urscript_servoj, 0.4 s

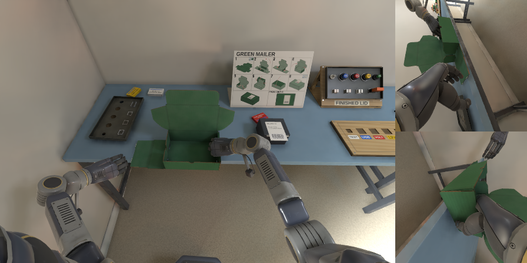R joints 17 30 -36 63 56 -55 -112, 592 -56 824, 61 6 -79, -16 98 -6, 5, tips 15 36 123, 20 57 125, 4 55 125, -12 53 121, -27 55 109. L joints 49 7 -2 85 57 -80 -143, 466 373 847, 72 21 -67, -28 96 0, 59, tips 15 -10 124, 21 -83 126, 4 -83 126, -13 -84 122, -28 -86 109. Torso joints 645. Base. Camera 111 6 1503, 65 4 -76, 6 -100 0
servoj([0.2975, 0.5151, -0.6329, 1.1011, 0.9766, -0.9654, -1.9555]) # right
rq_move(242) # right
set_thumb([0.015, 0.036, 0.123]) # right
set_index([0.020, 0.057, 0.125]) # right
set_middle([0.004, 0.055, 0.125]) # right
set_ring([-0.012, 0.053, 0.121]) # right
set_little([-0.027, 0.055, 0.109]) # right
servoj([0.8620, 0.1204, -0.0409, 1.4881, 0.9985, -1.3884, -2.4876]) # left
rq_move(99) # left
set_thumb([0.015, -0.010, 0.124]) # left
set_index([0.021, -0.083, 0.126]) # left
set_middle([0.004, -0.083, 0.126]) # left
set_ring([-0.013, -0.084, 0.122]) # left
set_little([-0.028, -0.086, 0.109]) # left
set_torso([0.645])
set_base([0.000, 0.000, 0.0000])

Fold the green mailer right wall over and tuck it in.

servoj([0.2978, 0.5141, -0.6323, 1.1004, 0.9787, -0.9643, -1.9580]) # right
rq_move(225) # right
set_thumb([0.015, 0.032, 0.124]) # right
set_index([0.021, 0.061, 0.125]) # right
set_middle([0.004, 0.059, 0.125]) # right
set_ring([-0.012, 0.058, 0.122]) # right
set_little([-0.027, 0.059, 0.109]) # right
rq_move(98) # left
set_index([0.021, -0.084, 0.126]) # left
set_middle([0.004, -0.084, 0.126]) # left
set_base([0.000, 0.000, 0.0001])
